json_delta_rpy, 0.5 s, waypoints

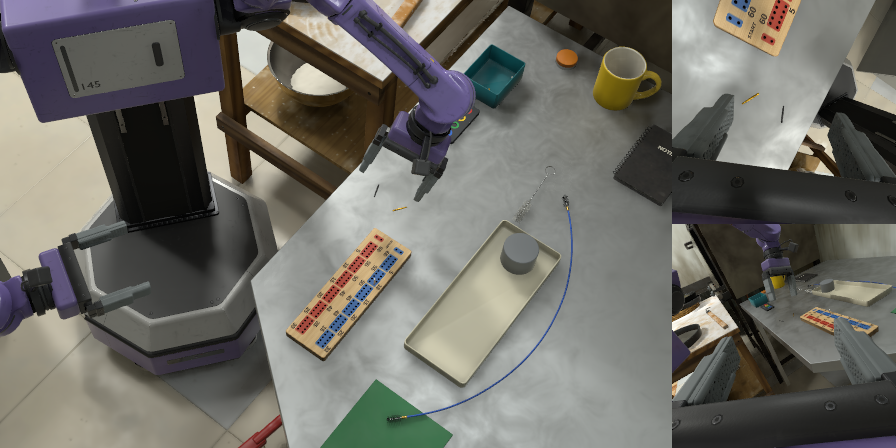R 506 -36 196, -20 98 -7, 97 19 -15, 94. L 390 408 96, 0 -36 -93, -56 -77 29, 94. Camera 1282 78 1485, -51 13 -85, 24 97 1

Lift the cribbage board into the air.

{"right": {"position": {"x": -0.2, "y": -0.2, "z": 0.0}}, "left": {"position": {"x": 83.1, "y": -32.1, "z": -12.8}, "rotation": {"roll": 20.7, "pitch": -0.2, "yaw": -16.5}}}
